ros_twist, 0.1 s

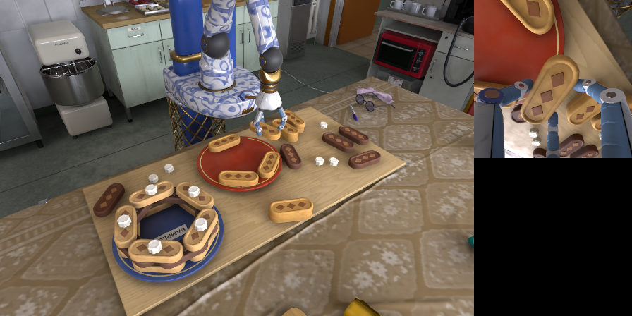R 389 -1 96, 0 0 -100, -23 97 0, 68, tips 0 -42 147, 36 21 147, -36 21 147. Base. Camera 1100 -638 706, -64 45 -62, 58 81 -1

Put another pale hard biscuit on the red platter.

twist: {linear: {x: 0.011, y: -0.078, z: -0.076}, angular: {x: 0.04, y: -0.04, z: 0.09}}
gripper: {position: 0.053}
thumb: {thumb_x: 0.000, thumb_y: 0.000, thumb_z: 0.000}
index: {index_x: 0.000, index_y: 0.000, index_z: 0.000}
middle: {middle_x: 0.000, middle_y: 0.000, middle_z: 0.000}
cmd_vel: {linear: {x: 0.000, y: 0.000}, angular: {z: 0.00}}
